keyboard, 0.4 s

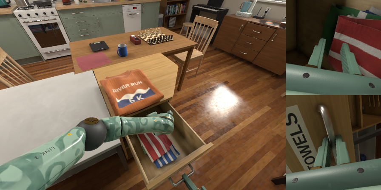R 194 651 95, -41 36 84, 17 93 -31, 12. L 39 613 360, -25 83 50, 38 56 -74, 30. Base. Head 0 46. Camera 1285, 0 72 70, 100 0 0

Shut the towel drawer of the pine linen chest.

R> x6 L> a4 r16 w6 i4 j2
